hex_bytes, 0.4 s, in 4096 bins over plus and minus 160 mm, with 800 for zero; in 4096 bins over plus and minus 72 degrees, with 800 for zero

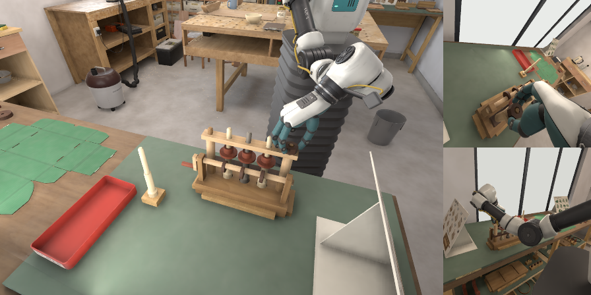R 182 379 456, 0 100 0, -99 0 -16, 31, tips 15 25 124, 24 70 125, 6 72 125, -10 41 66, -21 39 60. Base. Camera 607, 0 65 76, 100 -1 0

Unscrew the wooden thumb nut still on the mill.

800800800800800800E2B8158A47CE7FA7967E67F979E7DD8018007D280F80E7D2800800800
